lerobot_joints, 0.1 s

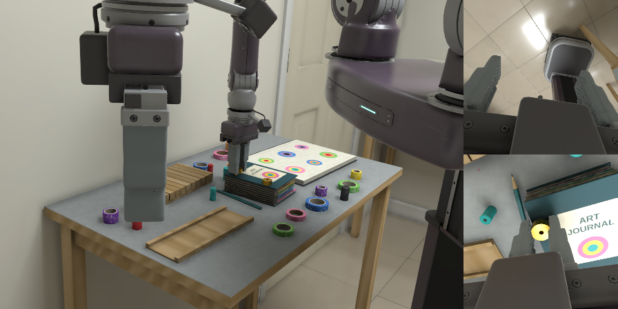R joints 59 54 34 92 33 0 -42, 227 -460 72, 0 1 -100, -76 -65 0, 21. L joints 20 36 -2 99 0 47 -20, 465 340 361, 0 0 -100, 0 -100 0, 94. Torso joints 879. Base. Camera 467 727 515, -17 -93 -32, -98 16 6
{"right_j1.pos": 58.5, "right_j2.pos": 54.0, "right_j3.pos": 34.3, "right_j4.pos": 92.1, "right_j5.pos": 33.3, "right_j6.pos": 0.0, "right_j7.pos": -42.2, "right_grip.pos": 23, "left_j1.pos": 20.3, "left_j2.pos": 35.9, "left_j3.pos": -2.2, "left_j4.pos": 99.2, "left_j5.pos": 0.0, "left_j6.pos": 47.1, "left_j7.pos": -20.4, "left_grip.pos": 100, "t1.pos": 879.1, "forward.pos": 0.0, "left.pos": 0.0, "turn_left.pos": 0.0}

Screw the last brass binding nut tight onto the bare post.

{"right_j1.pos": 58.4, "right_j2.pos": 54.3, "right_j3.pos": 34.8, "right_j4.pos": 91.2, "right_j5.pos": 47.3, "right_j6.pos": 0.2, "right_j7.pos": -26.7, "right_grip.pos": 0, "left_j1.pos": 20.2, "left_j2.pos": 35.9, "left_j3.pos": -2.2, "left_j4.pos": 99.2, "left_j5.pos": 0.0, "left_j6.pos": 47.2, "left_j7.pos": -20.2, "left_grip.pos": 100, "t1.pos": 878.8, "forward.pos": 0.0, "left.pos": 0.0, "turn_left.pos": 0.0}
